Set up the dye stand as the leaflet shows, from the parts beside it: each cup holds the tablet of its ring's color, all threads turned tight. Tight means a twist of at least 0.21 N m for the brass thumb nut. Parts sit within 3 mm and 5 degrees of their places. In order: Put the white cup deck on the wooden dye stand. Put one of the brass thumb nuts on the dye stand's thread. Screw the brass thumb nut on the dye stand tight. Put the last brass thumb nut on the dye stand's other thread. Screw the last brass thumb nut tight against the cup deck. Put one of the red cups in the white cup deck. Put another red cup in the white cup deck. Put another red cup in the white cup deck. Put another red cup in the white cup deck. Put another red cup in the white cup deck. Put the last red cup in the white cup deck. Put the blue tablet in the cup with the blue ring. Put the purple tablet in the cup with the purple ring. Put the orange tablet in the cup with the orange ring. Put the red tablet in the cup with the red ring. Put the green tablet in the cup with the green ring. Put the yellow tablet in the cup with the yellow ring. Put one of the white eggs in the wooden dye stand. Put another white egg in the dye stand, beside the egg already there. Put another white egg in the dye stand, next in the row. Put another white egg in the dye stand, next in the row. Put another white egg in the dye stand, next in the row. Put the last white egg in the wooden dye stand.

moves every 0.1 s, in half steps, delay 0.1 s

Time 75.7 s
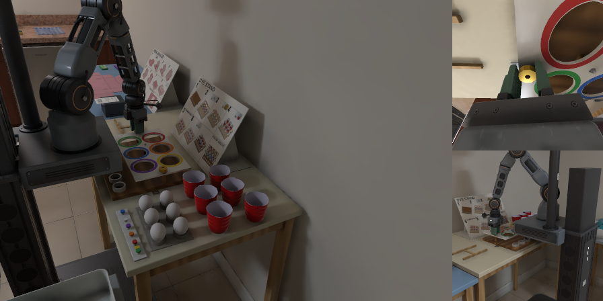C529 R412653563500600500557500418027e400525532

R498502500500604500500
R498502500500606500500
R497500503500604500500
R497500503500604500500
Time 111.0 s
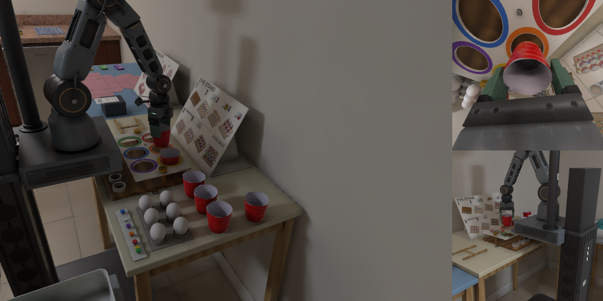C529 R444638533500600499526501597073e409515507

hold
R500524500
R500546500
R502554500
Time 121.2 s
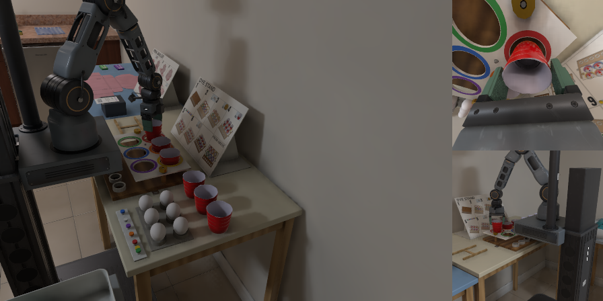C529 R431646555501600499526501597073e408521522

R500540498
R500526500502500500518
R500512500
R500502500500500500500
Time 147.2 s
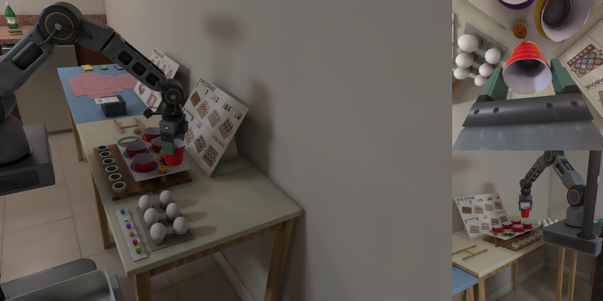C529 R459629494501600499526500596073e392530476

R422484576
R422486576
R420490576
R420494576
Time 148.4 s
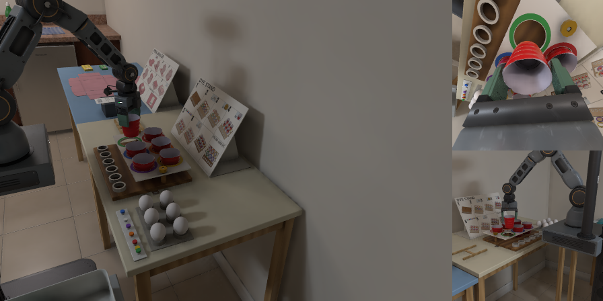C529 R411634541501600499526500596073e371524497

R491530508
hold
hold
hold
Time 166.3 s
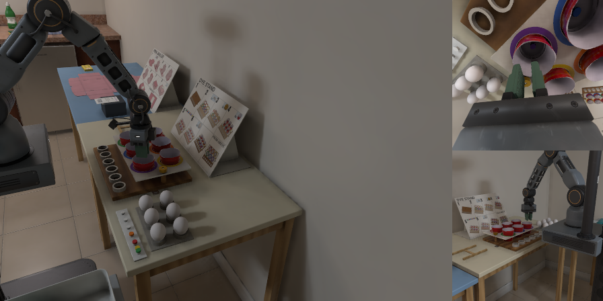C529 R435641492500600500498500600016e385524475

R513504397500490500500
R513508395500490500500
R511512396500490500500
R511516396498490500500
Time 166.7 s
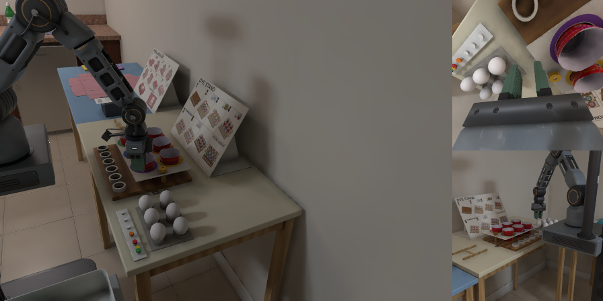C529 R437642469500600500491500600024e388524463

R511518397498490500500
R513520397498490498500
R511526397500490498500
R511530399500490500500
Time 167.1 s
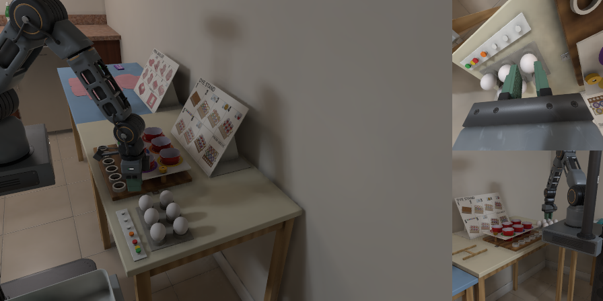C529 R439647446500600500483500599024e391528452

R510540404498490500500
R510546412498492500500
R507546437498492500500
R505542464
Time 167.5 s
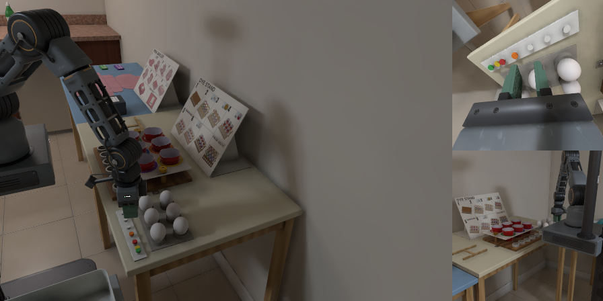C529 R441655426500600500477500597024e397536441

R501526487
hold
R500500500
hold
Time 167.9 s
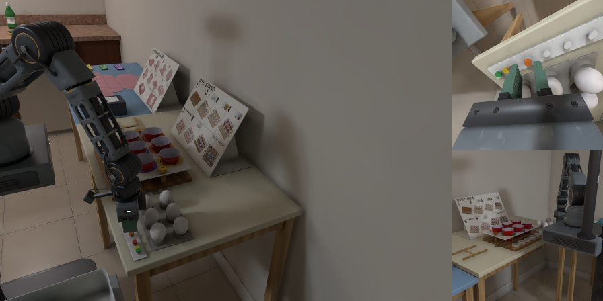C529 R441660424500600499475500597024e398538439

hold
hold
R500516500500498500500
R502532502
R502534502
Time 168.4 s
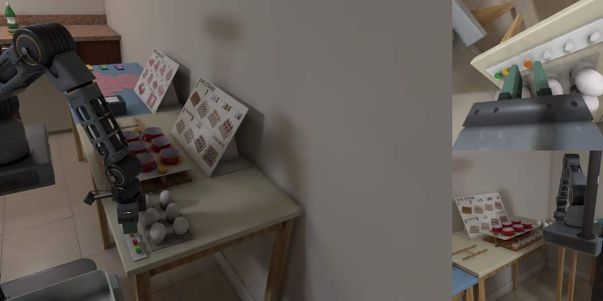C529 R441663424500600500474500597024e400541439

R500526500
hold
R500504500
hold
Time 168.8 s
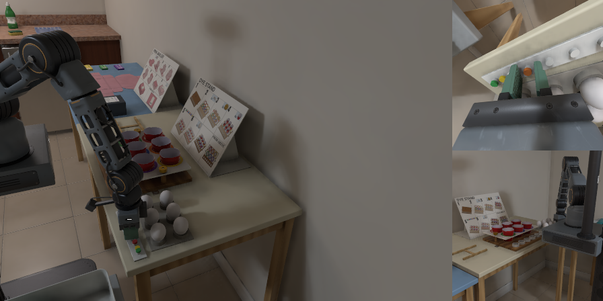C529 R442667424500600499474500597024e401543438

R498500500500500500487
hold
hold
hold
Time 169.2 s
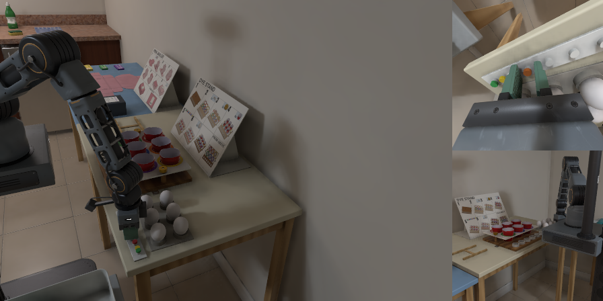C529 R441667424500600500474500597021e401543438

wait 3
R500500500500500500497
hold
hold
R501474504
R501448514
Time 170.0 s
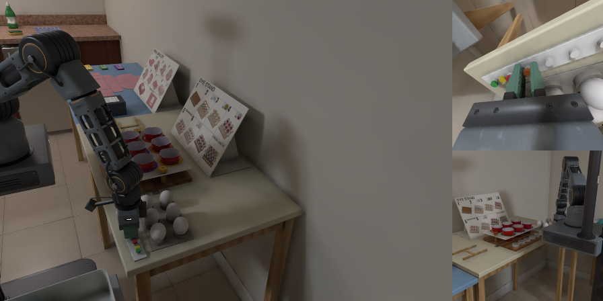C529 R441666424500600500474500597013e400542439

R500434541
R500436567
R502446587
R500458598
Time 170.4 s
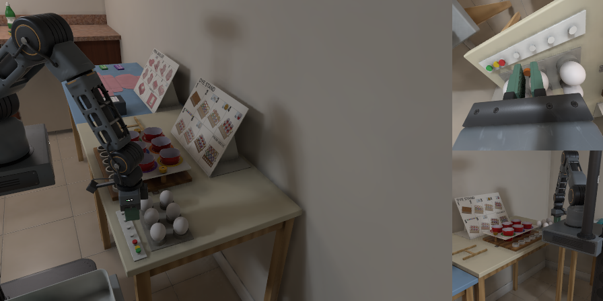C529 R442652435500600499474501597013e395531448

R502468604502500500500
R500474606
R500478606
R502482608
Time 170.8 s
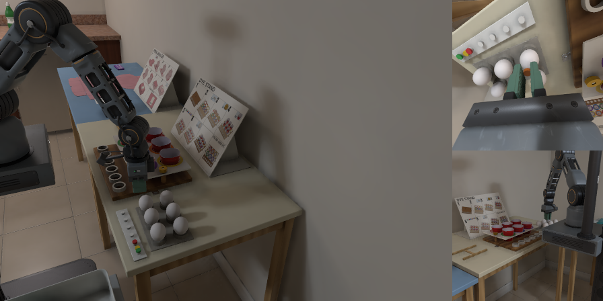C529 R442645460501600499474501597013e391527461

R502486608
R500488608
R500490608
R501492610
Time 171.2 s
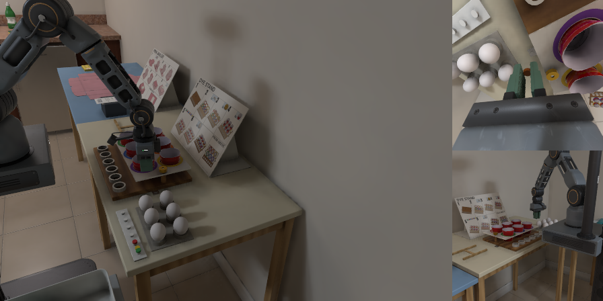C529 R443642481501600499474501597013e389527472

R503496610
R502498608
R502500608
R501502610
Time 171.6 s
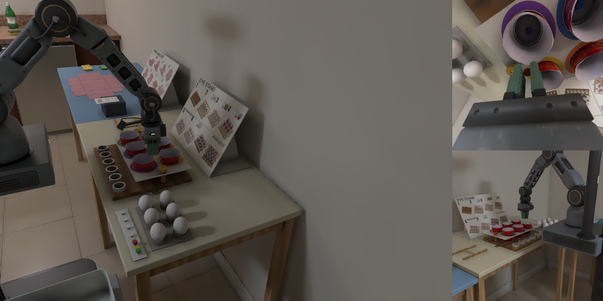C529 R443641505501600499474501597013e389530484

R500506608
R501510602
R501514582
R501516553
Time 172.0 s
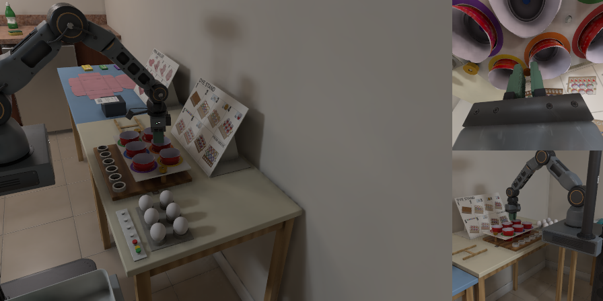C529 R444643528501600499474501597013e390537495

R501510526
hold
hold
hold
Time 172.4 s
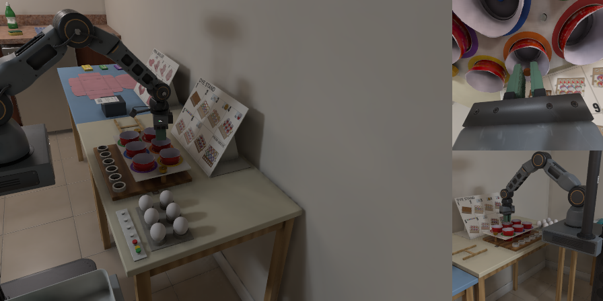C529 R444644533501600500474500597013e390539496

hold
R502526500
R502552500
R500568500
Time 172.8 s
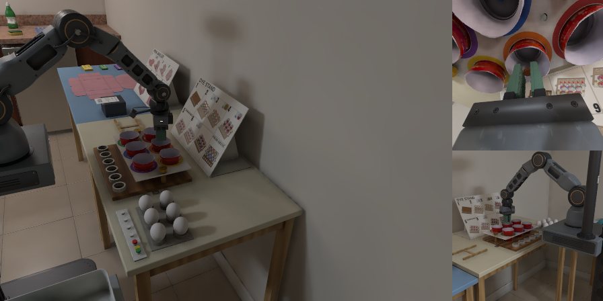C529 R444648533501600500474500597013e392542498

R500568500
R500554500
R500532500500500500503
R500514498
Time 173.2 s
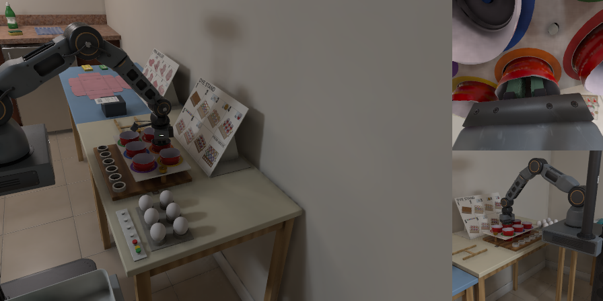C529 R444661533500600500474500597013e396549500

R500500500
R500480500
R500458500
R500440500
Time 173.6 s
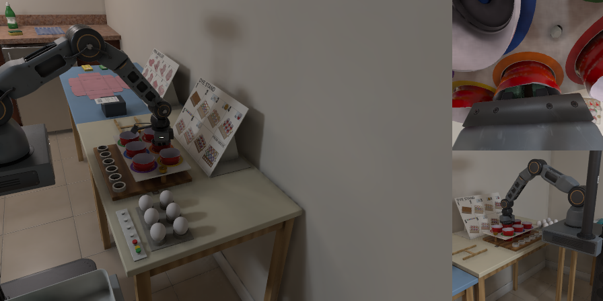C529 R444657533501600500474500597016e395547499

R500434500
R500438500
R500450500
R500472500
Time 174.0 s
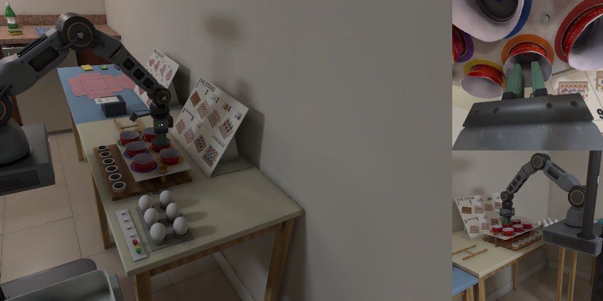C529 R444645533501600500474500597016e390539496

R500492500
hold
hold
R501494475500500500508
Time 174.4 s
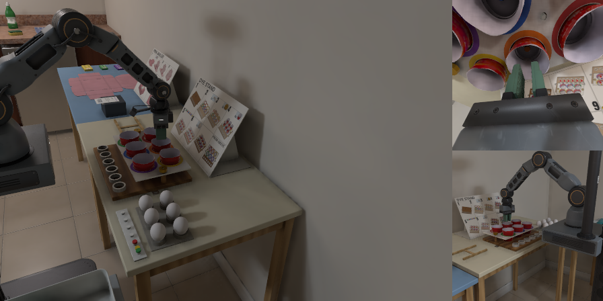C529 R444643533501600500474500597016e390538496

R501486449
R502488422
R504494401
R503500391
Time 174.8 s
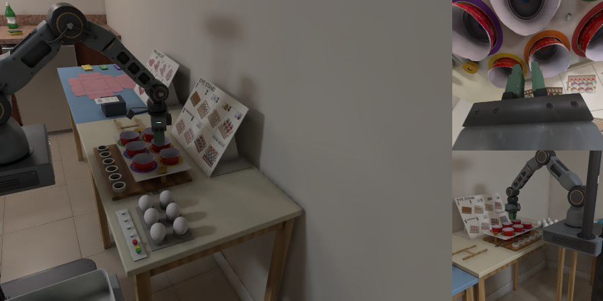C529 R444641517501600500474500597023e390532488

R503502391
R503504391
R503506391
R503506391
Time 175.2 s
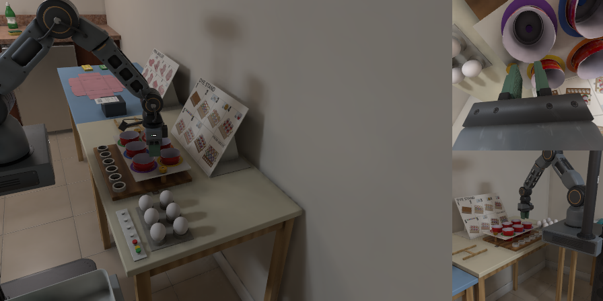C529 R445642493500600500474500597024e390528476

R503508389
R503510391
R503512391
R503514391
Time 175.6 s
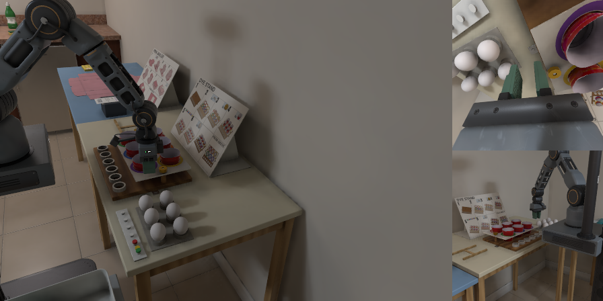C529 R445644468500600500474500597024e392528464

R504514393
R504516393
R503520391
R503522391
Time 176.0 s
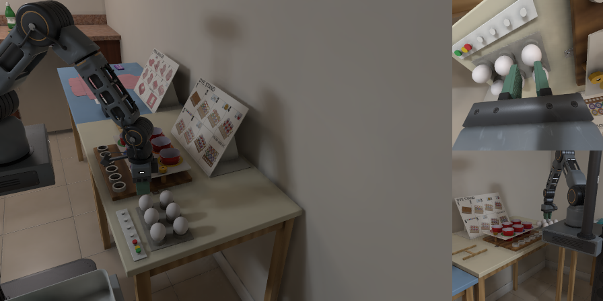C529 R445648444500600500474500597024e394530452

R504526393
R505532397
R504538403
R503540430
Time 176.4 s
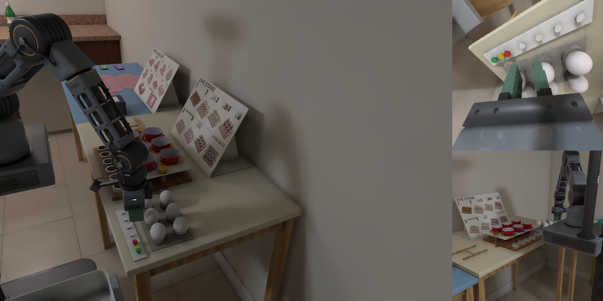C529 R445655422500600501474500597024e397537439

R503538456
R502522481
hold
R500500500
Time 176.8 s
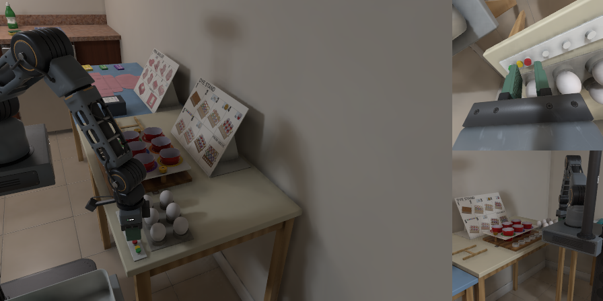C529 R446660416500600500474500597024e399541436

hold
R500504500
R500518502
R500532502
R502532500
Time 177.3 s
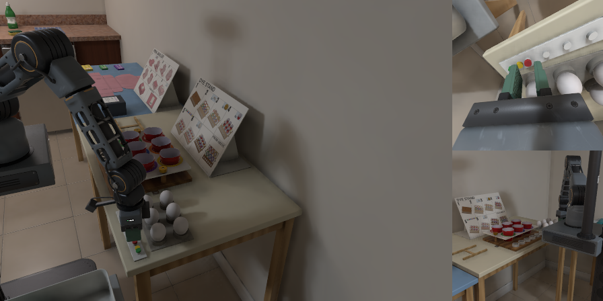C529 R445662416500600500474500597024e401544435

R500524500
R498514500
hold
hold
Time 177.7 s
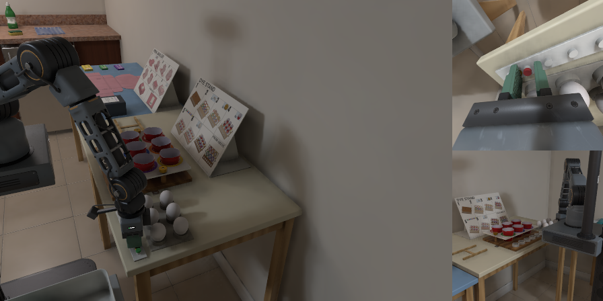C529 R446667416500600500474500597024e402546435

R500498500500500500487
hold
hold
hold
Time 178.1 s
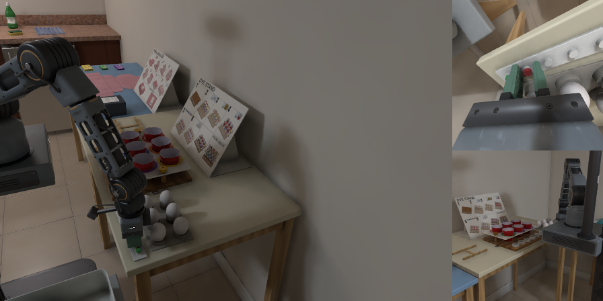C529 R446667416500600500474500597013e402546435

hold
hold
R500500500500500500497
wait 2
R501478504
R499454513
R496440540
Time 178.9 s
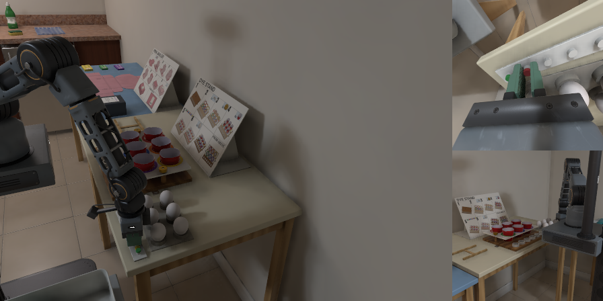C529 R446663417500600500474500597013e400542436

R492440567
R492450586
R489460594
R488470599
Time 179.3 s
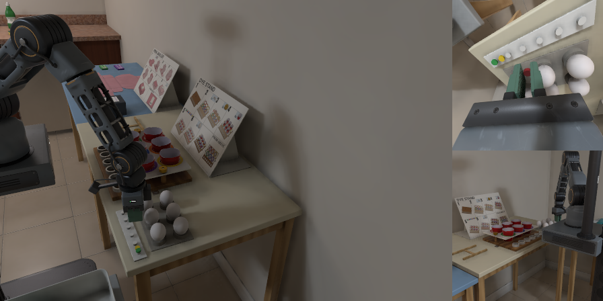C529 R444652432500600500474501597013e395532447

R489476601
R489480603
R489482603
R489484603
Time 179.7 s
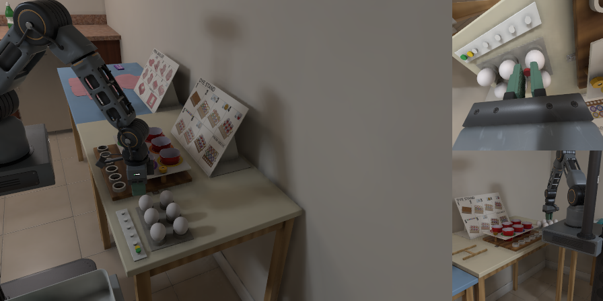C529 R442646454500600499474501597013e391527459

R489486603
R487490605
R487490605
R489490604
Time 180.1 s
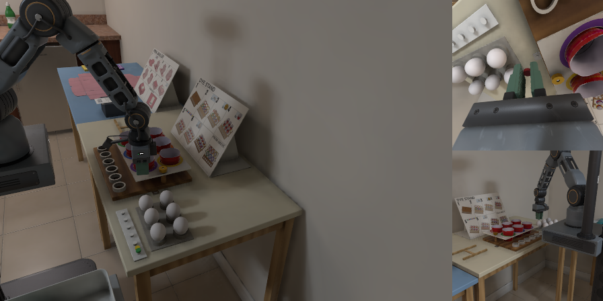C529 R440643477500600499474501597013e388525470

R489492603
R489496603
R489496604
R489496604
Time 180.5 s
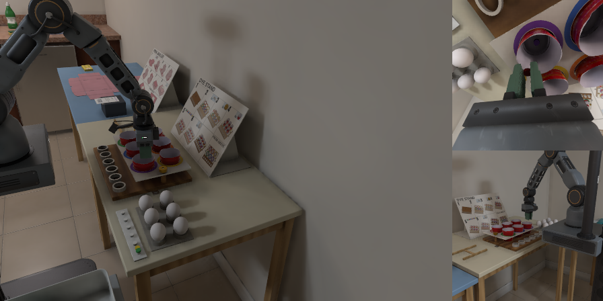C529 R437642500500600499474501597013e386527481

R489498603
R489500603
R487500605
R487502605
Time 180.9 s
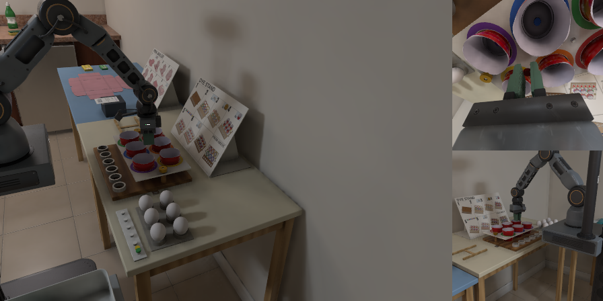C529 R435641525501600499475501597013e385531492

R489504603
R489506601
R490508596
R491512575
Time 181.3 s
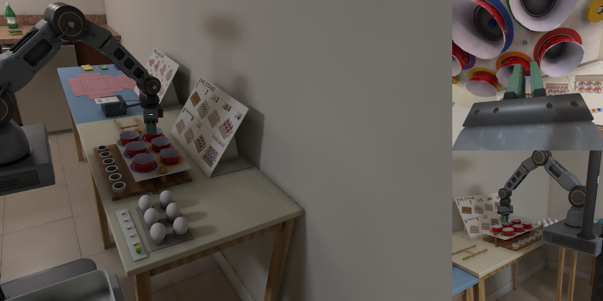C529 R432642545501600499474501597013e384538503

R494514550
R499510525
hold
R500500500
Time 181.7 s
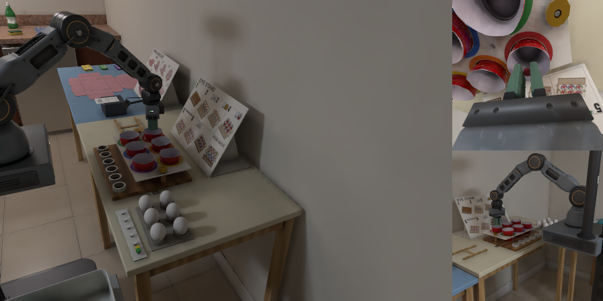C529 R432644555500600500474501597013e384542507

hold
hold
hold
R500526498
R500552498
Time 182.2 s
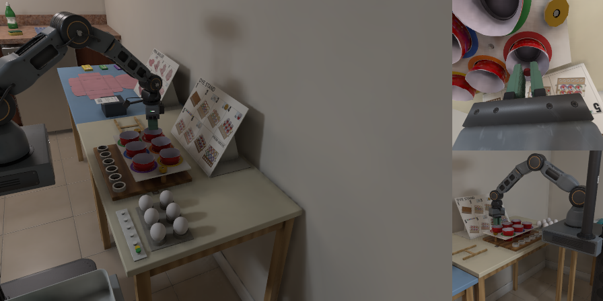C529 R432645555501600500474500597013e385543508

R500568500
R500568500
R500552500
R500532500500500500503
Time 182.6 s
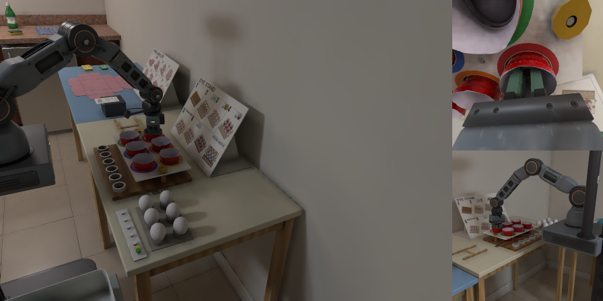C529 R431659554500600500474500597013e388551511

R500514500
R500502500
R500480500
R500458500
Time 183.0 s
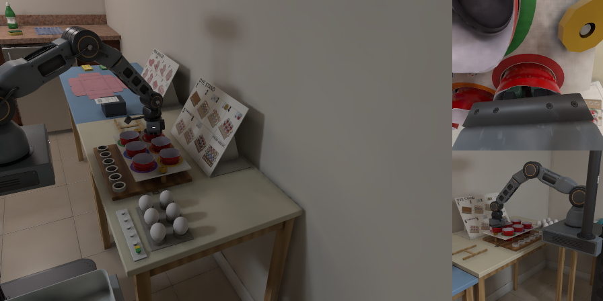C529 R431662555500600500474500597016e388552511

R500440498
R500432500
R500438500
R500450500
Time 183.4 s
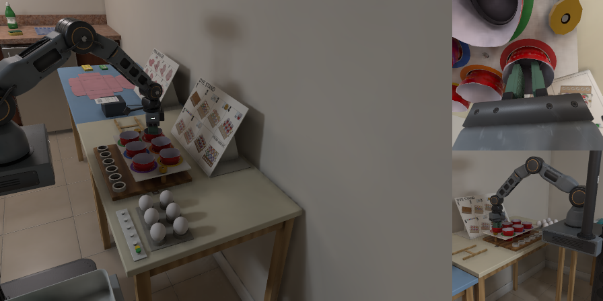C529 R431648555501600500474500597016e385543508

R500474500
R500492500
R500500500
hold
